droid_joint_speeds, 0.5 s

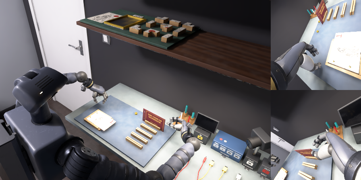R joints 48 33 -29 53 117 -59 1, 687 -209 127, -10 96 -25, 100 10 0, 18, tips 15 30 125, 24 63 125, 6 63 125, -10 40 66, -21 39 59. L joints 58 67 -58 108 81 -58 -3, 526 273 101, 0 0 -100, -77 64 0, 32, tips 15 -23 125, 24 -70 125, 6 -70 125, -10 -40 67, -21 -39 59. Torso joints 659. Base. Camera -145 -678 1002, 60 56 -57, 69 -72 3

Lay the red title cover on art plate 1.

[-0.03, -0.05, -0.06, -0.09, 0.08, 0.04, -0.15, 0.82, 0.000, 0.000, 0.000, 0.000, 0.000, 0.000, 0.000, 0.000, 0.000, 0.000, 0.000, 0.000, 0.000, 0.000, 0.000, 0.00, 0.00, 0.00, 0.00, 0.00, -0.01, 0.00, 0.66, 0.000, 0.000, 0.000, 0.000, 0.000, 0.000, 0.000, 0.000, 0.000, 0.000, 0.000, 0.000, 0.000, 0.000, 0.000, -0.002, 0.000, 0.000, 0.000]
